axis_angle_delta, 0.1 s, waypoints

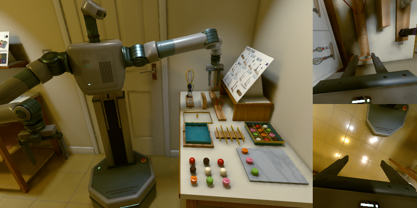R 465 -236 78, 0 0 -100, 0 100 0, 128. L -120 848 100, 0 0 -100, -30 -95 0, 52. Base. Camera 1152 160 635, -88 14 -45, 18 98 -6

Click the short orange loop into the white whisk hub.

right position: 0.0 0.0 0.0; rotation: 0.86 -0.43 -0.27 0.1
left position: 0.7 -1.5 7.9; rotation: 0.00 -0.99 -0.11 0.2; gripper: 4.2
base: 0.0 -0.1 0.0
